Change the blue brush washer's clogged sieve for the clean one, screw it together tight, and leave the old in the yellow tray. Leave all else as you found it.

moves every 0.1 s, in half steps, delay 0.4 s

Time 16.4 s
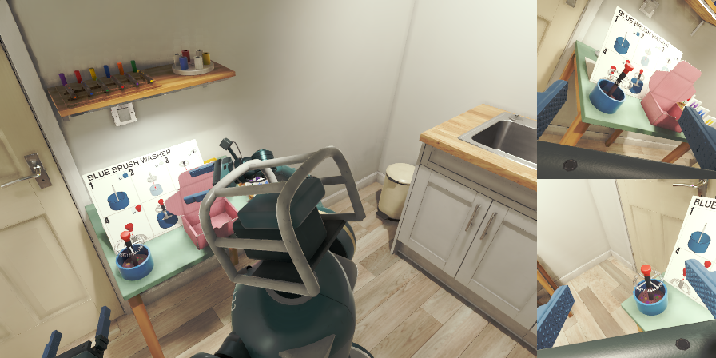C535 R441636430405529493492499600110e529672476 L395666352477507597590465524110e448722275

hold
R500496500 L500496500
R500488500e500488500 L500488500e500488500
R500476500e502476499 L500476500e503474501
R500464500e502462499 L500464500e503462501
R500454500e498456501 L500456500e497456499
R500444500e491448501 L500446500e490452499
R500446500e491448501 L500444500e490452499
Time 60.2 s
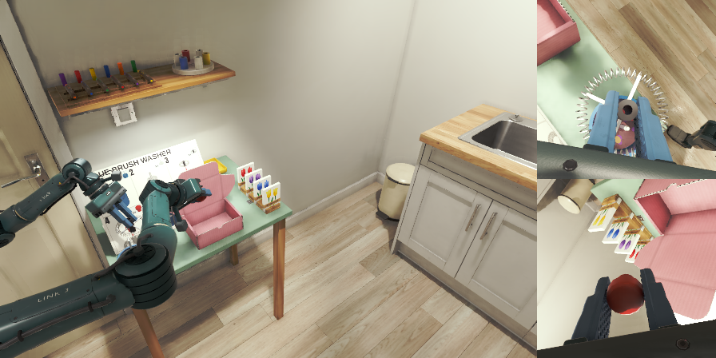C535 R447657447536559572419558493029e448610336 L397676438558581489482499402017e304665419

L542602530503472501500
L528598523502476499500e528512469
L513586513502482499500
L504566507500488500500
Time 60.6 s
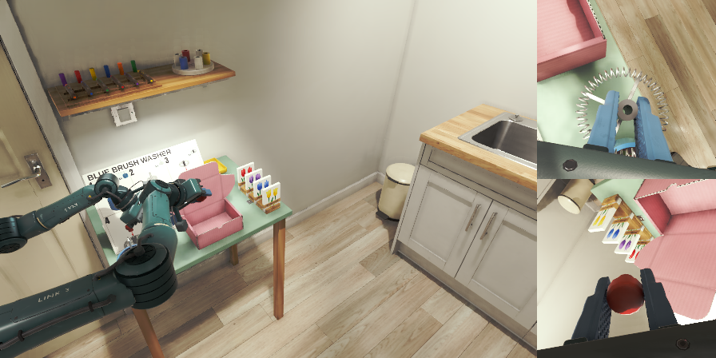C535 R447657447536559572419558493029e448610336 L413693447558581502505499400017e314665414

L501550502
L500538500500498500500
L500522500
L498508501
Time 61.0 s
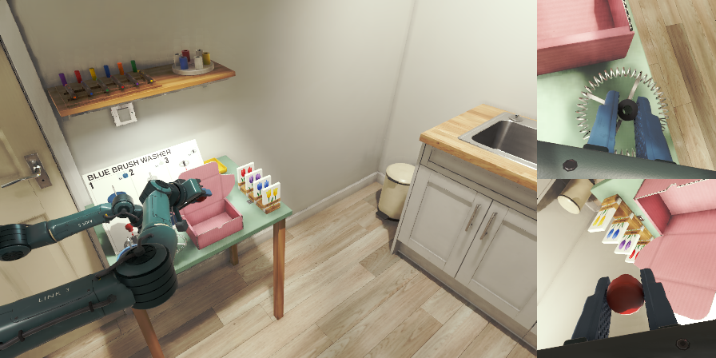C535 R447657447536559572419558493029e448610336 L417710450558581510518500402017e318667410

hold
hold
hold
L500502500500500500517
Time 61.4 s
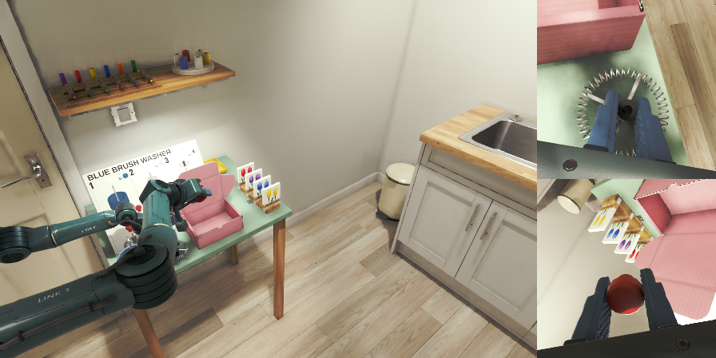C535 R447657447536559572419558493029e448610336 L417715450558581511519500402017e319667409

hold
hold
hold
L500496500
L496478500
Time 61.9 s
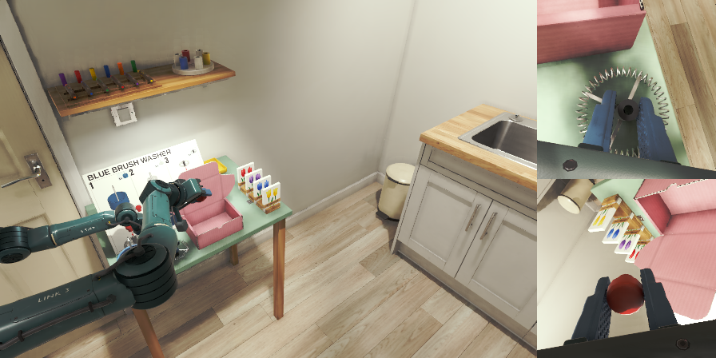C535 R447657447536559572419558493029e448610336 L417715450558581511519500402031e319667409

L492454498
L491428496501502497500
L489410490501506494504
L476402484501508490500e466510509
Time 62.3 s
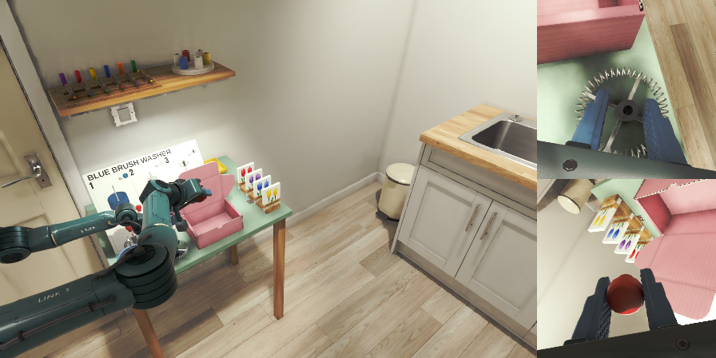C535 R447657447536559572419558493029e448610336 L417714450558581511519500402034e318667409

L461406475502510487500e453518503
L435428467500510486500
L417448465502510487503
L401472462500510488500
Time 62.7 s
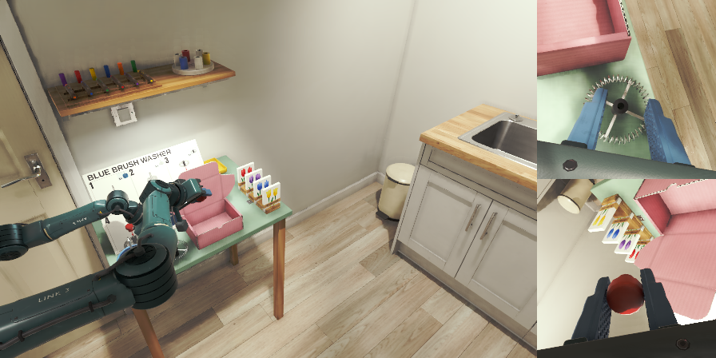C535 R447657447536559572419558493029e448610336 L414696448561578510515500401038e313668411

L401486465501510490500
L408498470499508491500e403520473
L423504475500506493500
L442506482500504496500
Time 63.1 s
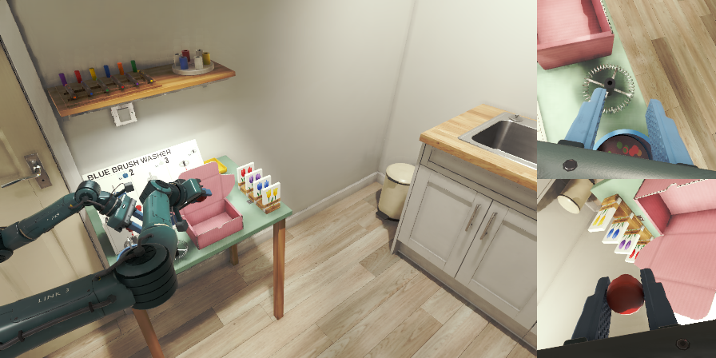C535 R447657447536559572419558493029e448610336 L398685441569572506509500400041e296674410

L461506487500504496500
L480504494
hold
hold
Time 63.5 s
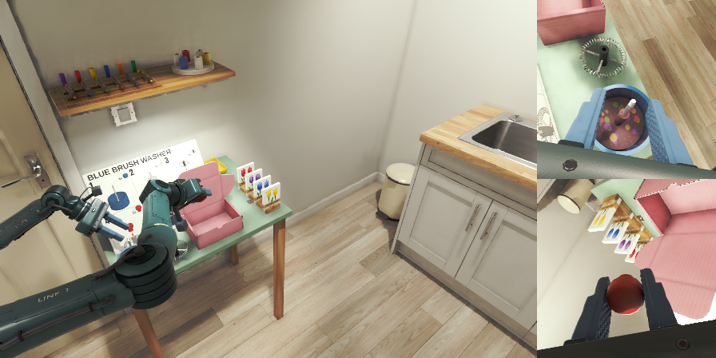C535 R447657447536559572419558493029e448610336 L381685435573569503504500400041e278677406

hold
L512520500500500500497
L524542501
L536564501500500500494
L540574501500500500494
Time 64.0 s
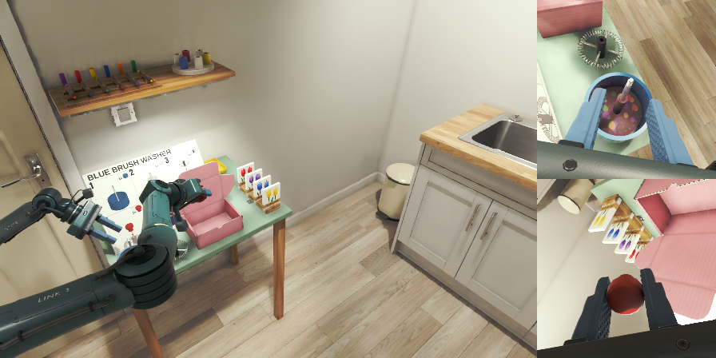C535 R447657447536559572419558493029e448610336 L379685434574568502503500400041e275677405

L534574498
L523564500
L513548499
L509532499
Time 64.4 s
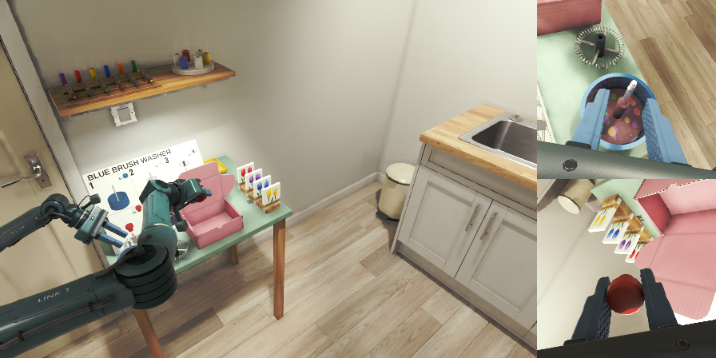C535 R447657447536559572419558493029e448610336 L384695435574568502503500400032e279679402

L504518500
L503508501
hold
L500500500
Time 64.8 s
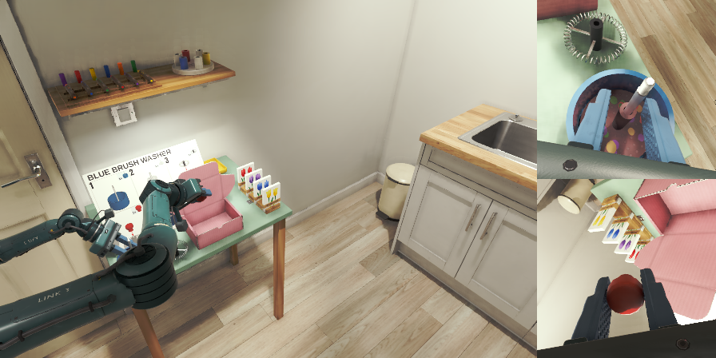C535 R447657447536559572419558493029e448610336 L389707435574568502503500400032e282680400

L500500500500500500475
hold
hold
hold
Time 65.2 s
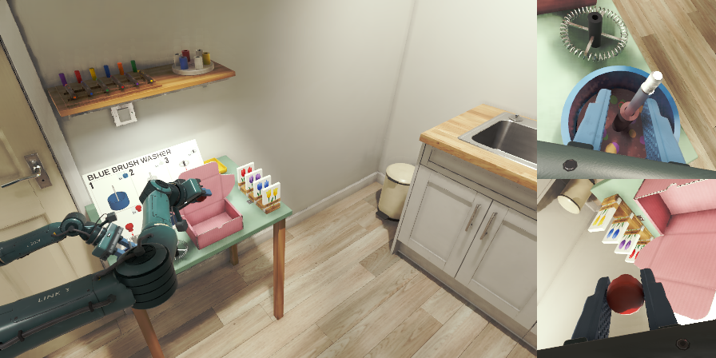C535 R447657447536559572419558493029e448610336 L390708435574568502503500400032e282680400

hold
hold
hold
hold
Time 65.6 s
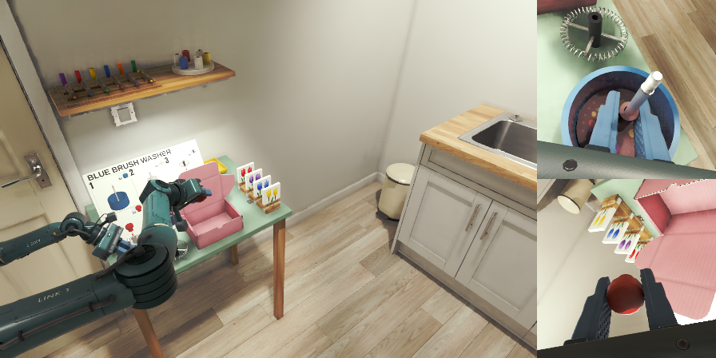C535 R447657447536559572419558493029e448610336 L390708435574568502503500400015e282680400

L500476500e506500501
L500450500e507498507
L501426502e508492516
L499416503e510488524
L501410502
L501410502
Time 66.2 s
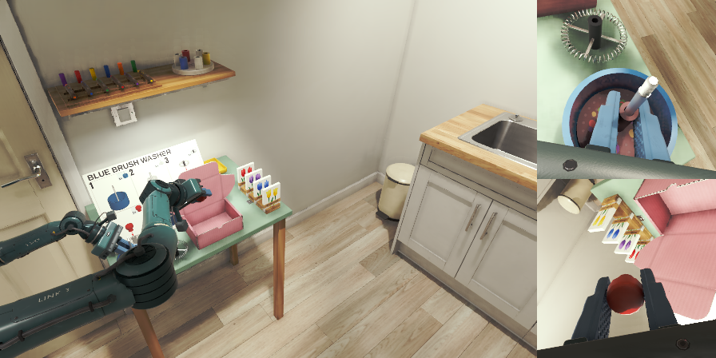C535 R447657447536559572419558493029e448610336 L390703435574568502503500400015e283680400

L501410502
L501410502
L500406507500498500500
L500402514500496500500e537472536
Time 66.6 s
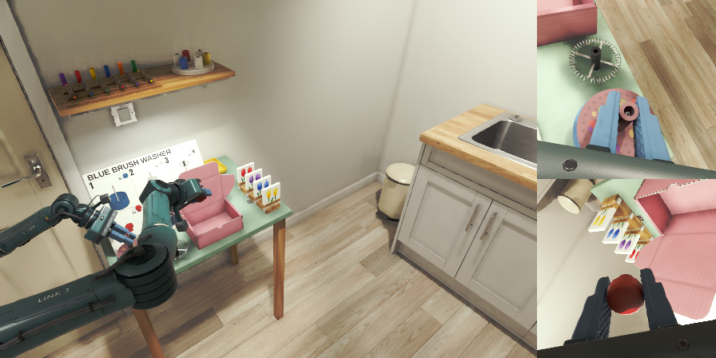C535 R447657447536559572419558493029e448610336 L389686435574568502503500400015e285677406

L499398529500492500500e543466542
L500396542500490500500e544458548
L501402551500488500500e541452547
L503416550500486500500
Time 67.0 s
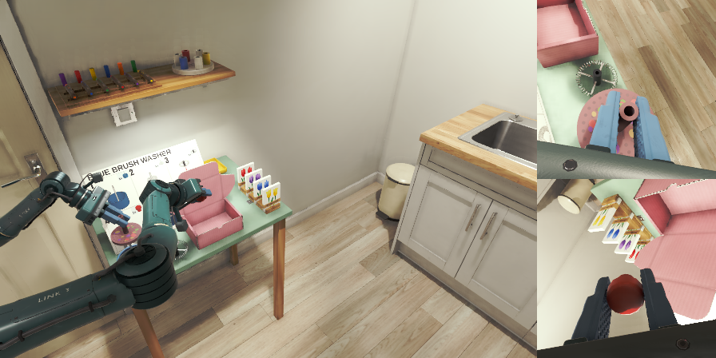C535 R447657447536559572419558493029e448610336 L389666436573568503505500400015e291672413

L506440541500486500500
L507460531500486500500
L505480516
hold
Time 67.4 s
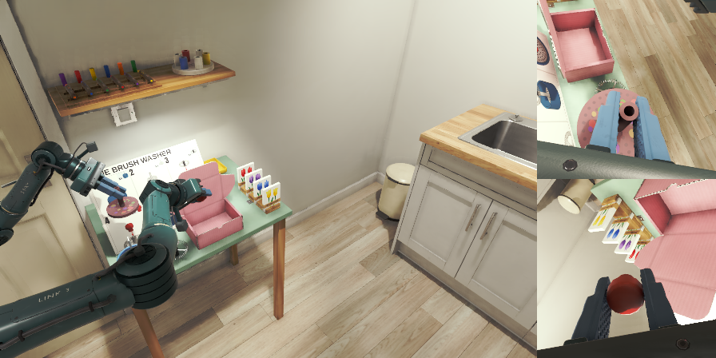C535 R447657447536559572419558493029e448610336 L389647446573568509513500401015e299663423

L500500500
hold
hold
B502498499
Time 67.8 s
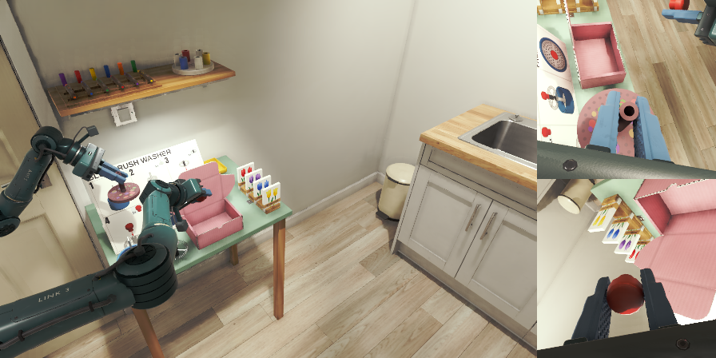C535 R447657447536559572419558493029e448610336 L390641450572568514519500402015e302659425

B506493498
B511488496
B515483494
B519479493
B522475492
B526471490
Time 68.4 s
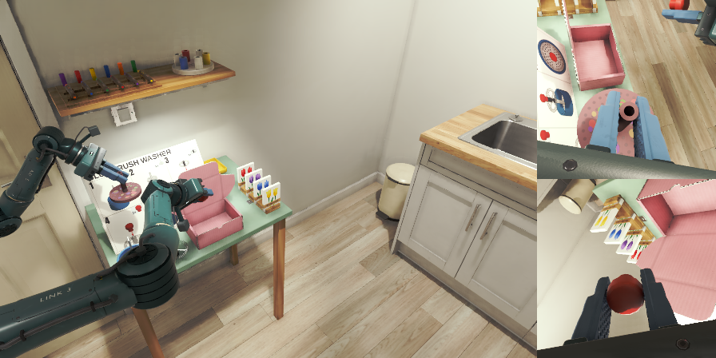C535 R451657447537559572419558494029e451610336 L394641450572568513519500402015e306659426

B528467488
B531465488
B532463488
B534461487
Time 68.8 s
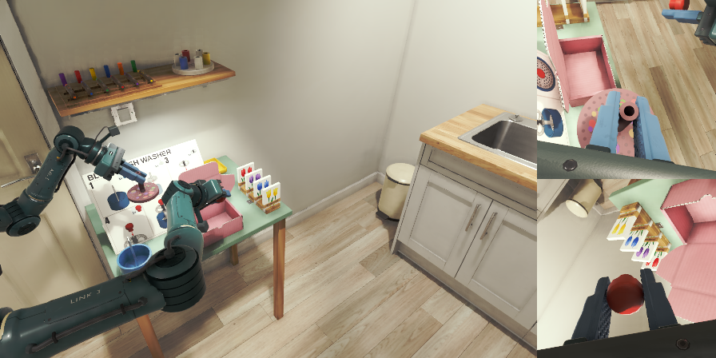C535 R467657445539559571419558495029e465610334 L410641449573568512516500401015e322659427

B534460486
B534461486
B534462487
B534462487
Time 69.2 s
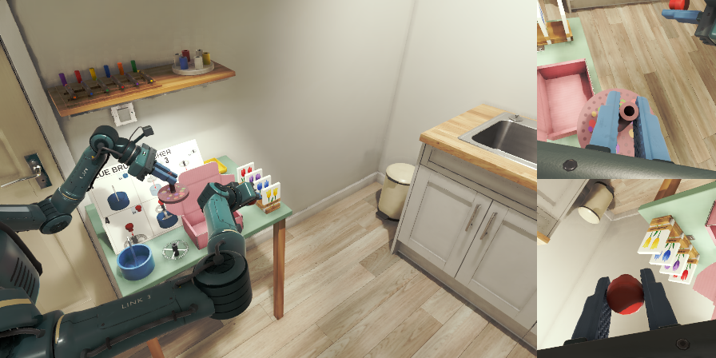C535 R492657442541559569419558498029e485610331 L435641448573568509513500401015e346659429

B532464488
B529466489
B527469490
B524473490
